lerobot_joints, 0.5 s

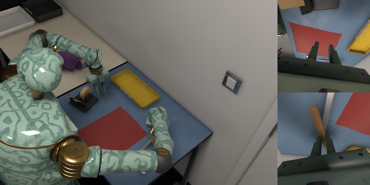R joints 86 35 -98 87 88 -67 43, 585 -153 59, 28 17 -94, -55 83 -2, 15. L joints 94 50 -90 116 118 -90 1, 445 161 172, -1 -25 -97, 100 0 0, 30. Torso joints 287. Base. Camera -96 -734 1282, 46 51 -73, 78 -63 5
{"right_j1.pos": 86.0, "right_j2.pos": 34.9, "right_j3.pos": -97.8, "right_j4.pos": 87.4, "right_j5.pos": 88.4, "right_j6.pos": -66.7, "right_j7.pos": 42.9, "right_grip.pos": 14, "left_j1.pos": 94.1, "left_j2.pos": 50.3, "left_j3.pos": -89.6, "left_j4.pos": 115.8, "left_j5.pos": 118.0, "left_j6.pos": -89.5, "left_j7.pos": 0.9, "left_grip.pos": 27, "t1.pos": 287.4, "forward.pos": 0.0, "left.pos": 0.0, "turn_left.pos": 0.0}

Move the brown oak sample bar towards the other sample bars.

{"right_j1.pos": 85.8, "right_j2.pos": 33.6, "right_j3.pos": -98.7, "right_j4.pos": 97.8, "right_j5.pos": 89.5, "right_j6.pos": -67.1, "right_j7.pos": 31.5, "right_grip.pos": 0, "left_j1.pos": 94.0, "left_j2.pos": 50.3, "left_j3.pos": -89.6, "left_j4.pos": 115.8, "left_j5.pos": 118.0, "left_j6.pos": -89.5, "left_j7.pos": 0.9, "left_grip.pos": 27, "t1.pos": 287.6, "forward.pos": 0.0, "left.pos": -0.2, "turn_left.pos": 0.0}
